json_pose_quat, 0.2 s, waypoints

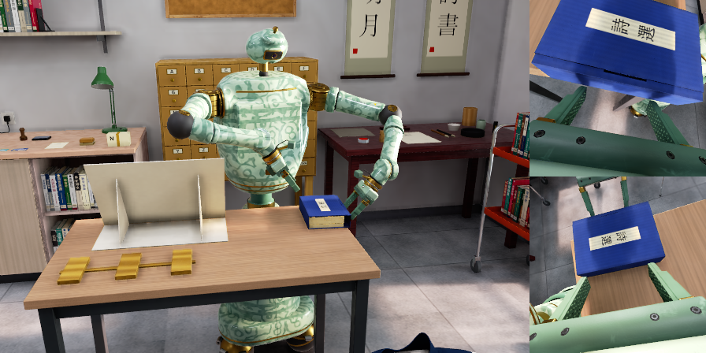R 354 9 141, 14 57 -81, 97 -25 -1, 88. L 405 216 22, -17 -62 -76, -97 25 1, 91. Base. Camera 1808 -616 672, -90 32 -30, 34 94 -1
{"right": {"position": [0.354, 0.009, 0.141], "rotation": [0.194, -0.753, -0.580, -0.241], "gripper": 0.088}, "left": {"position": [0.405, 0.216, 0.022], "rotation": [0.275, 0.576, -0.742, 0.207], "gripper": 0.091}, "base": [0.000, 0.000, 0.000]}

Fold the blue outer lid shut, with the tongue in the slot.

{"right": {"position": [0.353, 0.004, 0.145], "rotation": [0.195, -0.753, -0.581, -0.239]}, "left": {"position": [0.406, 0.216, 0.022]}}
